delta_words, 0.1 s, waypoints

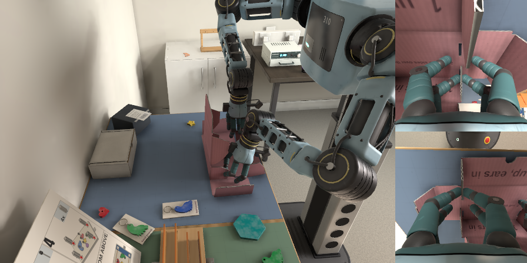R 129 628 864, -3 100 1, 10 1 -100, 0, tips 19 -5 130, 19 9 128, -19 25 131, -19 -25 131. L 95 666 670, -35 93 -3, 10 1 -99, 34, tips 18 26 130, 19 -24 131, -19 -6 125, -19 7 125. Base. Camera 690, -1 59 81, 100 2 0

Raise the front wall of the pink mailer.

R left 20 down 4 near 4 tipright 9t500511494i500488495m500500501r500501500 L down 9 near 2 tipright 1 open 1t500500500i500500501m500511495r500488495 B500500500
